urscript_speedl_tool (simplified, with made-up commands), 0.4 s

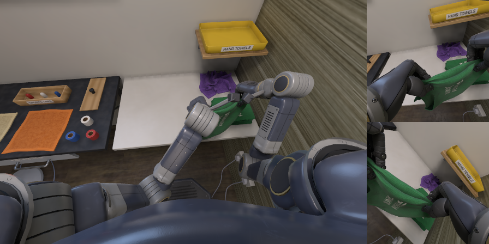R 244 464 366, 4 100 2, -36 0 93, 2, tips 16 35 126, 22 53 126, 2 51 127, -13 48 122, -28 49 110. L 100 463 310, 40 90 15, 36 0 -93, 2, tips 14 -35 125, 21 -52 126, 1 -52 126, -13 -47 121, -27 -49 109. Base. Head -6 60. Camera 1536, 0 87 50, 100 0 0

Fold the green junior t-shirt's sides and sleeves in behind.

right: speedl(in_tool([0.004, 0.000, -0.001, 0.00, 0.00, 0.00]), a=5)
right: rq_move(255)
right: set_thumb([0.000, 0.000, 0.000])
right: set_index([0.000, 0.000, 0.000])
right: set_middle([0.000, 0.000, 0.000])
right: set_ring([0.000, 0.000, 0.000])
right: set_little([0.000, 0.000, 0.000])
left: speedl(in_tool([-0.004, -0.002, -0.003, 0.00, 0.00, 0.00]), a=5)
left: rq_move(255)
left: set_thumb([0.000, 0.000, 0.000])
left: set_index([0.000, 0.000, 0.000])
left: set_middle([0.000, 0.000, 0.000])
left: set_ring([0.000, 0.000, 0.000])
left: set_little([0.000, 0.000, 0.000])
set_base([0.000, 0.000, 0.000])
set_head([0.00, 0.00])
